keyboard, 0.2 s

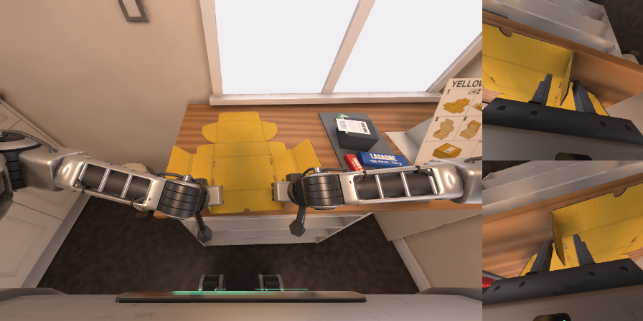R 128 457 232, -10 89 44, -99 -9 -5, 39. L -97 458 218, 6 89 45, -99 10 -5, 39. Base. Head 0 52. Camera 1307, 0 79 62, 100 0 0

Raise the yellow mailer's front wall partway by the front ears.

R> d3 f9 i3 l2 L> a2 f9 w1 i3 j3
